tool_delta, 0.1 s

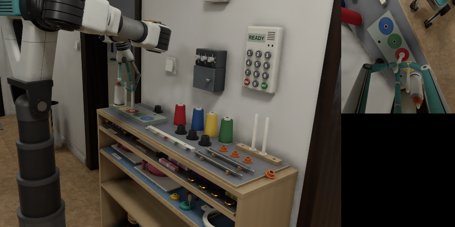R -185 331 1544, 18 98 13, -90 11 41, 6, tips 0 -12 198, 6 4 197, -9 4 199. Base. Camera 477, 1 28 96, 100 -3 0

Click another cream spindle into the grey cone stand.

R500500499500500500502t500498500i501501500m500500500
